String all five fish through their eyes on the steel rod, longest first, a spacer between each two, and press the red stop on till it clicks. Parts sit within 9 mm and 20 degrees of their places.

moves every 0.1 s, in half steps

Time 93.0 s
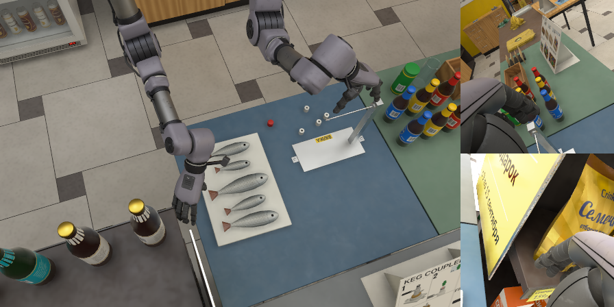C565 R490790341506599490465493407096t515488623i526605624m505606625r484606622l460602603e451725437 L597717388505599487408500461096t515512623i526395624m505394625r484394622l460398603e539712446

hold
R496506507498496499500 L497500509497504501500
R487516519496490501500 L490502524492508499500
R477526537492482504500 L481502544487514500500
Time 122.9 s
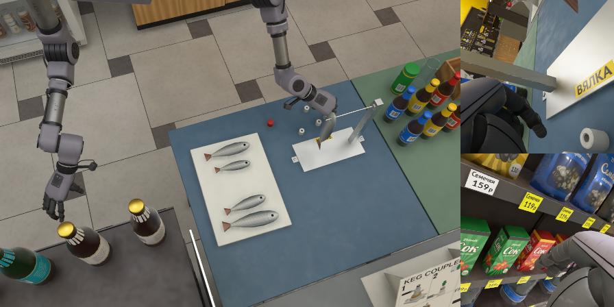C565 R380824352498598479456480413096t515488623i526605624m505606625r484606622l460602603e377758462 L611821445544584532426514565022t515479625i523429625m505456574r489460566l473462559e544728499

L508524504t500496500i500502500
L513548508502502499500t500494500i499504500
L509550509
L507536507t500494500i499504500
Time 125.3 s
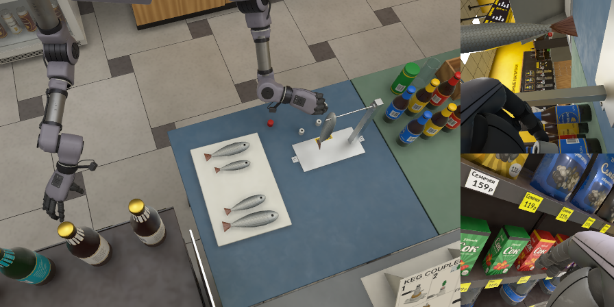C565 R380824352498598479456480413096t515488623i526605624m505606625r484606622l460602603e377758462 L601803441585538536451533581005t514467624i522438625m505455563r488458556l472461551e533737501

L446452460519506464500
L443452452519506464500
L445454444517504466500
L447456437519502464500
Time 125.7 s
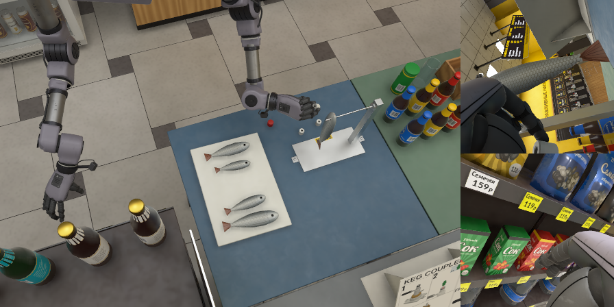C565 R380825352498598479456480413096t515488623i526605624m505606625r484606622l460602603e377758462 L590792431593510536463533587005t514467624i522438625m505455563r488458556l472460551e526743497

L451456432519502464500
L458456432518502467500
L467456430518502467500
L477456430520500466500
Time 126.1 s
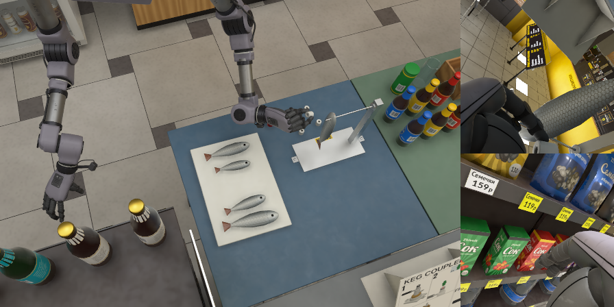C565 R380824352498598479456480413096t515488623i526605624m505606625r484606622l460602603e377758462 L580781416592481534472529592005t514467624i522438625m505455563r488458556l472460551e521749487

L487456433520500466500
L500458441519502469500
L512464455521504470500
L517476473519504474500t504489497r500499500l500499500
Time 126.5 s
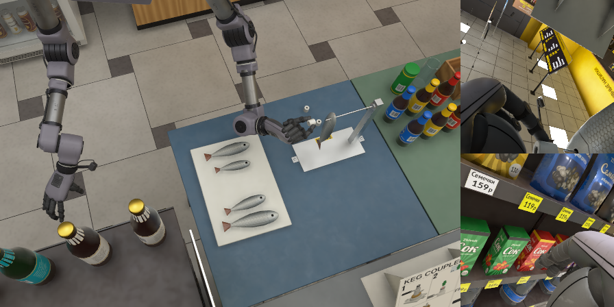C565 R380824352498598479456480413096t515488623i526605624m505606625r484606622l460602603e377758462 L579771403584454528479520596005t514467624i522438625m505455563r488458556l472460551e523750477

L517488490513504481500
hold
hold
L500500500500500500500
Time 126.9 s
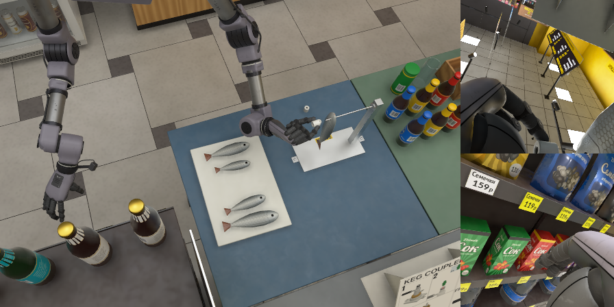C565 R380825352498598479456480413096t515488623i526605624m505606625r484606622l460602603e377758462 L581769401580445524482516597005t515467624i522438625m505455563r488457556l472460551e525749476

hold
L503500500
L513500505
L524498510499502498500
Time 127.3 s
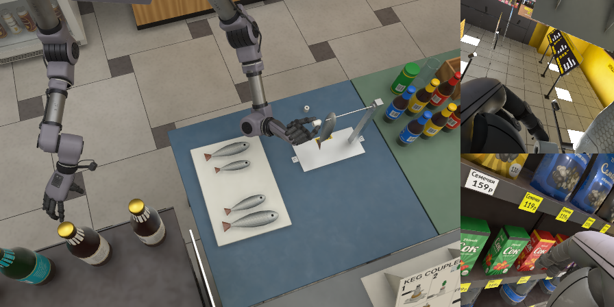C565 R380824352498598479456480413096t515488623i526605624m505606625r484606622l460602603e377758462 L582769402580445524482516597005t515467624i522438625m505455563r488457556l472460551e526749476

L524498510
L520500508
L516500506
L518498504
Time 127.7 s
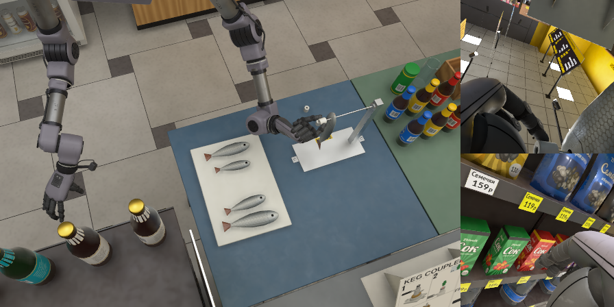C565 R380824352498598479456480413096t515488623i526605624m505606625r484606622l460602603e377758462 L587769403580445523483517597005t515467624i522438625m505455563r488457556l472460551e528747476

L525500507
L530500511
L533500511
L533500511t502492498i499508498
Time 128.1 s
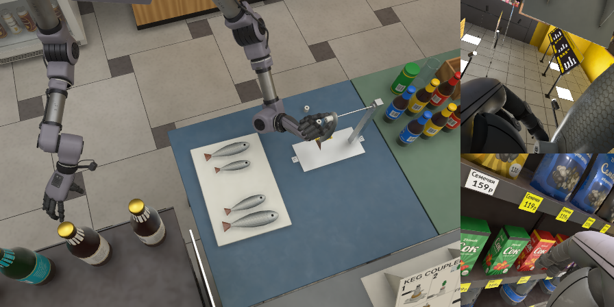C565 R380824352498598479456480413096t515488623i526605624m505606625r484606622l460602603e377758462 L592768405580445523483517597005t515467624i522438625m505455563r488457556l472460551e531746476

L522500506t501497499i500503499
L510500503t500501500i500499500
hold
Lt500501500i500499500
